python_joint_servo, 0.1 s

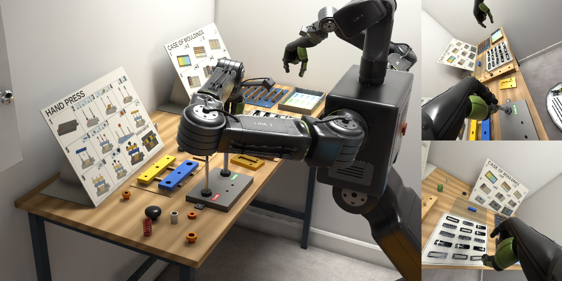R joints 118 98 -86 130 79 -93 49, 343 -420 231, 0 1 -100, 94 -34 -1, 27, tips 15 18 125, 15 76 126, 7 44 74, -10 40 66, -21 39 60. L joints 102 42 -86 122 97 -59 10, 368 26 191, 1 1 -100, -30 95 0, 0, tips 15 -40 125, 21 -53 126, 4 -53 126, -12 -47 121, -27 -49 110. Torso joints 343. Base. Camera -176 1340 828, 39 -81 -43, -90 -44 2
right.servo_j([2.060, 1.708, -1.501, 2.262, 1.380, -1.624, 0.847])
right.gripper.move(0.027)
right.move_thumb(0.015, 0.018, 0.125)
right.move_index(0.015, 0.076, 0.126)
right.move_middle(0.007, 0.044, 0.074)
right.move_ring(-0.010, 0.040, 0.066)
right.move_little(-0.021, 0.039, 0.060)
left.servo_j([1.786, 0.726, -1.508, 2.125, 1.701, -1.024, 0.170])
left.gripper.move(0.000)
left.move_thumb(0.015, -0.040, 0.125)
left.move_index(0.021, -0.053, 0.126)
left.move_middle(0.004, -0.053, 0.126)
left.move_ring(-0.012, -0.047, 0.121)
left.move_little(-0.027, -0.049, 0.110)
torso.move(0.343)
base.move(0.000, 0.000, 0.000)

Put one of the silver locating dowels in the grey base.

right.servo_j([2.059, 1.709, -1.502, 2.260, 1.379, -1.623, 0.845])
right.move_thumb(0.016, 0.018, 0.125)
right.move_middle(0.006, 0.044, 0.074)
right.move_ring(-0.010, 0.040, 0.065)
right.move_little(-0.021, 0.039, 0.059)
left.servo_j([1.691, 0.849, -1.541, 2.217, 1.652, -0.988, 0.083])
left.move_thumb(0.015, -0.045, 0.123)
left.move_index(0.021, -0.049, 0.125)
left.move_middle(0.005, -0.050, 0.125)
